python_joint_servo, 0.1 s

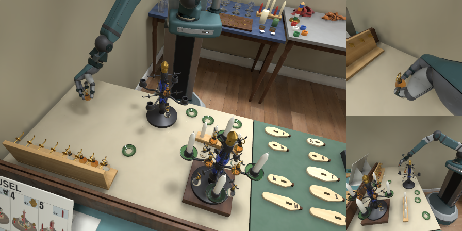R joints 40 56 79 4 66, 643 -445 110, 61 20 -76, 1 -97 -25, 13, tips 15 26 124, 15 63 126, 7 45 62. Torso joints 651. Base. Camera 1349 -104 785, -68 5 -73, -2 100 8
arm.servo_j([0.702, 0.982, 1.374, 0.076, 1.159])
arm.gripper.move(0.013)
arm.move_thumb(0.015, 0.026, 0.124)
arm.move_index(0.015, 0.063, 0.126)
arm.move_middle(0.007, 0.045, 0.062)
torso.move(0.651)
base.move(0.000, 0.000, 0.000)

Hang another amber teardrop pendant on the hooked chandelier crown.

arm.servo_j([0.661, 0.835, 1.577, 0.026, 1.152])
arm.gripper.move(0.000)
arm.move_thumb(0.016, 0.035, 0.123)
arm.move_index(0.016, 0.054, 0.124)
